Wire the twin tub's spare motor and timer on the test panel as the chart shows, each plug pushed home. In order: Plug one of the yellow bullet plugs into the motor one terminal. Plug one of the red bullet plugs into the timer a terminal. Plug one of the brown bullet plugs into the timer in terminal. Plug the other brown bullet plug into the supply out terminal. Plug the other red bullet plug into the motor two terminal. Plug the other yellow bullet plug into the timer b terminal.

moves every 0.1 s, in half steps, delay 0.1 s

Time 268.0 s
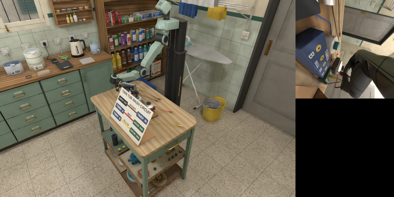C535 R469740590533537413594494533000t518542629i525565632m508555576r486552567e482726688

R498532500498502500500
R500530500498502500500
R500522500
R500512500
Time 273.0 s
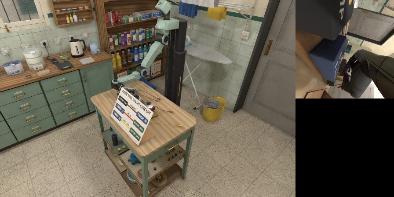C535 R470751590532535412595494532000t516543628i525565631m509554576r486552568e484728689

R496522499
R496524501
R496528501t511523487i505478484
R494528499
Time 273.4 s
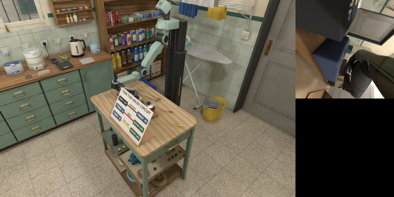C535 R470752590532535412595495532000t514544628i525565631m509554576r486552568e483727689

R494526499
R496524499502500500500
hold
hold
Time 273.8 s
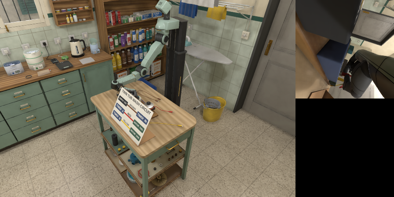C535 R470753590532535412595495532000t514544627i525565632m509554576r486552568e483727689

R498524498
R499524496
R496524497
hold
R496526499
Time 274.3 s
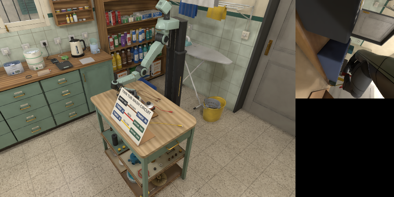C535 R469753590532535412595495532000t514544627i525565632m509554576r486552568e483726689

R498526502
R500526502
R502526502
R502526500
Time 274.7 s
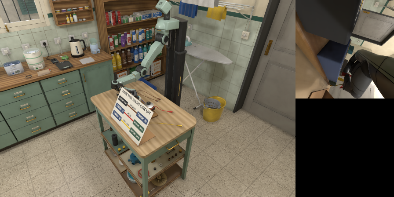C535 R469753590531535412595495532000t514544627i525565632m509554576r486552568e483727689

R502526498
hold
R500528498
hold
hold
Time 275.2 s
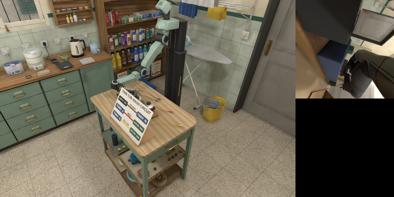C535 R469753590532535412595495532000t514544627i525565632m509554576r486552568e483727689

R500520500
R502512500
R502506498
R502502500
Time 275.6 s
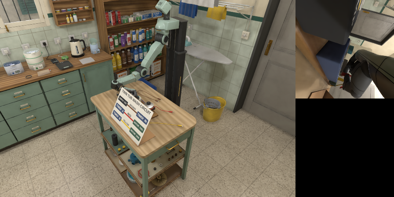C535 R469753590531536412595495532000t514544627i525565632m509554576r486552568e483727689

R502502500
hold
hold
hold
Rt509521489i505479486
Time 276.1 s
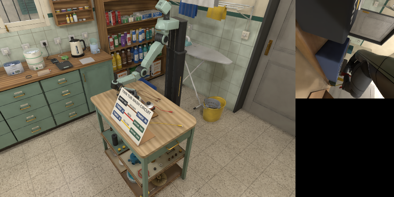C535 R470752590532535412595494532000t515544628i525565632m509554576r486552568e483727689

Rt504510495i502490494
Rt500499500i500499500
Ri500501500
hold
Rt501500500i500501500
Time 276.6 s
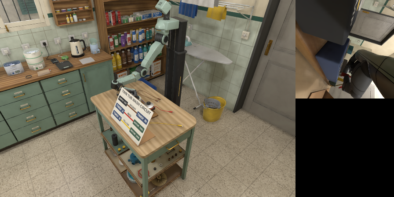C535 R470753590532536412595494532000t514542628i525566632m509554576r486552568e483727689

Rt501499500i500502500
Rt502495500i499506499m500499502r500499502
Rt505495500i499507499m500499507r500498506
Rt507496500i499504499m500498509r500499506
Rt506499501m499499508r500499507
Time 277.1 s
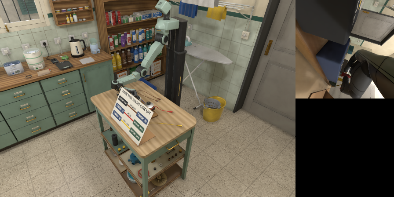C535 R470753590532536412595494532007t518537628i524573631m509552580r487550572e483728689

Rt503501501m499500507r500499506
Rt501503501m500501504r500498505
Rt500503500
Rm500501501
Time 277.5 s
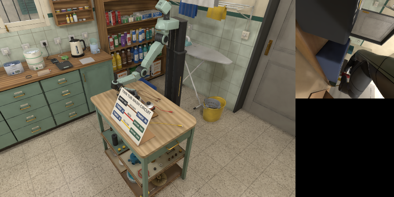C535 R470753590532536412595494532006t522538629i524573631m508552588r487549579e484728689

R500496500t500502500m500500501
R500490498
R500484498t500502499
R500484498
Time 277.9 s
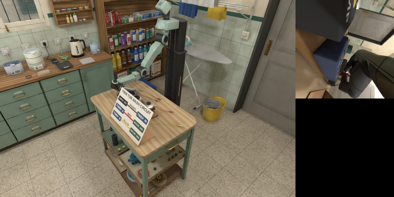C535 R470751590532536412595494532004t522539629i524573631m508552589r487548579e483727689

R500486500
R498488500
R498492498
hold
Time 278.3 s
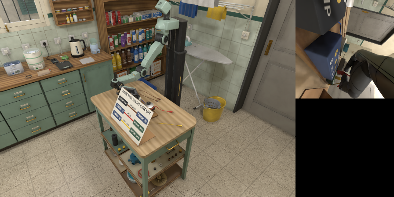C535 R469748590532536412595495532003t522540628i524573631m508552589r487548579e483727689

hold
R500500502t500499501i500499500
R500498502t500503500i501496500
Rt500504500i501495500
R500498500t500504500i501495500
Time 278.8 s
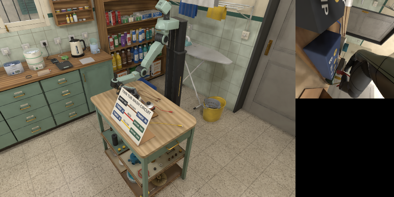C535 R469748590532536412595494532002t522540629i524572631m508552589r487548579e483727689

Rt500504500i500495500
Rt500499500i500499500
Rt501503497i501496497m500500499r500500499
Rt501507495i501493495m500500496r500500496
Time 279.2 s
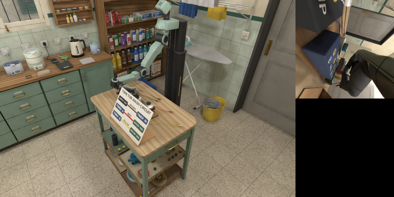C535 R469748590532536412595495532000t522544629i525567631m508552589r487548579e483727689

Rt501509495i501492495
Rt501507497i501493497m500500496r500500496
Rm500500496r500500497
Rm500500496r500500497
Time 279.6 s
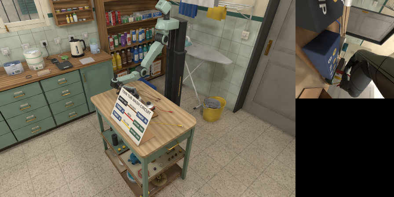C535 R469748590532536412595495532000t522544628i525566630m508552585r487548575e483727689

Rt501508497m500500496r500501497
hold
R500502500t501510496i501492496m500500496r500501497
R500506500t502511495i502490495r500501497
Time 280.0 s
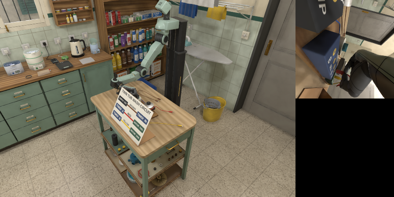C535 R469748590532536412595495532000t522544629i525566630m508552580r487549571e483727689

R500510500t502512494i502489494m500501497
R500512500t503515492i503486492r500501498
R498516500t503517491i503484491m500501499r500502499
R498520498t504519489i504482489m500501499
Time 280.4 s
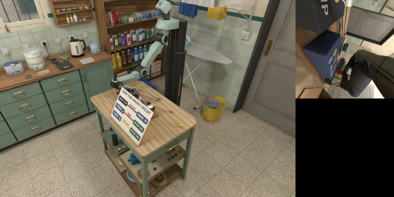C535 R469748590532535412595495532000t521545629i525566630m508553577r486550568e483727689

R498522498t504521487i504480487
R498524500t505523485i505478485
R498526500
R498526498
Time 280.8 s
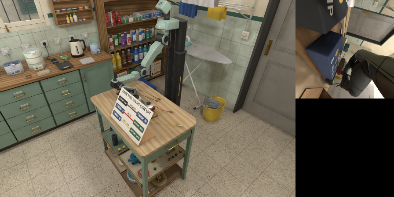C535 R469749590532535412595495532000t520546629i525566630m508554576r486552568e483726688

hold
hold
R500512500
R500506500
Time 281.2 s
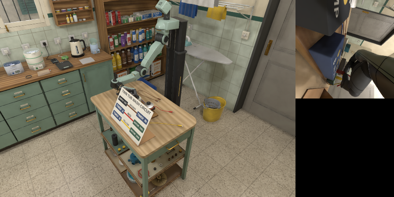C535 R469750589532535412595495532000t520546629i525566630m508554576r486552568e483726688

R502502500
R502498500
hold
hold
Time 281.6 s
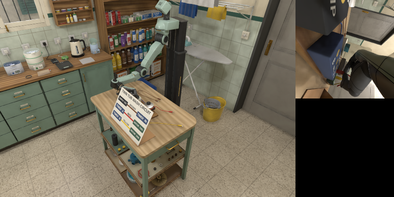C535 R469749589532536412595494532000t521546629i525565630m508554576r486552568e483727689

Rt504520487i504482488m500500501r500499501
Rt503509494i502493495m500499506r500498505
Rt501496499i499506500m499501509r500497509
Rt501491500i498511500m499499511r500500508
Rt501490500i498512501m500499508r500499507
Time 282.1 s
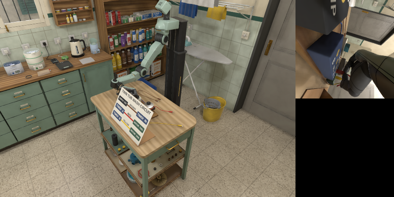C535 R469749589532535412595494532000t521544628i525566629m508554581r487550573e483727689

hold
Rt500498500i499502500
Ri500499500m500500501
Ri500499500
hold
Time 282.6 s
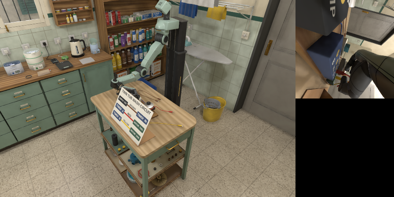C535 R469749590532536412595494532009t522536628i523576630m508552590r487549580e483727689

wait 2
R500500502
R497498506
R496496512
R495492518502502500500
R498486524504508501500
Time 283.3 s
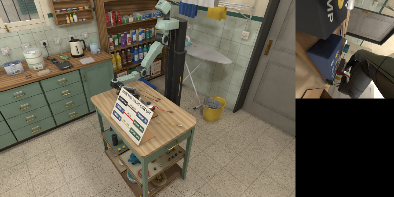C535 R469749591532536412595495532009t522536628i523576630m508552590r487549580e483728690

R502476527506514501500
R508470527510520501500
R513466524514524502500
R517466521514524500500
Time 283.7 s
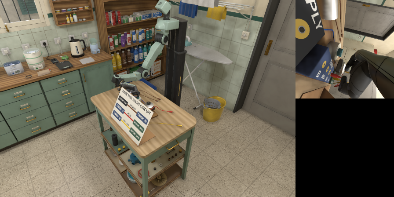C535 R469744596522541411598494521009t522536628i523576630m508552590r487549580e488735696

R522462517514530498500
R526460516518534499500
R530456517521538497500
R532454515521542493500
